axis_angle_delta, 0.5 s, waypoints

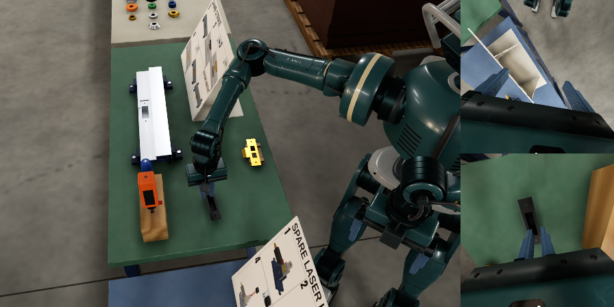R 357 -500 74, 0 0 -100, 76 -65 0, 14. L 442 -9 359, 0 0 -100, 0 100 0, 110. Base. Camera 950 -27 1070, -56 -37 -74, -57 82 2

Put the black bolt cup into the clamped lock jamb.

right position: 0.0 0.3 -4.4; rotation: -0.68 -0.39 -0.63 0.4
left position: 0.0 0.0 0.0
base: 0.0 0.0 0.0
